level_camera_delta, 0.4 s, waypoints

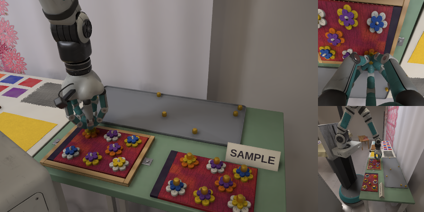R -197 438 628, 0 100 0, -37 0 93, 8, tips 0 -12 146, 12 -4 146, 6 10 146, -7 9 147, -11 -4 145. Base. Camera 491, -2 53 85, 100 3 0

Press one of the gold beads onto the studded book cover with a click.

R500509500500500500492t500515490i479508485m488483486r514480484l519505487 B500500500
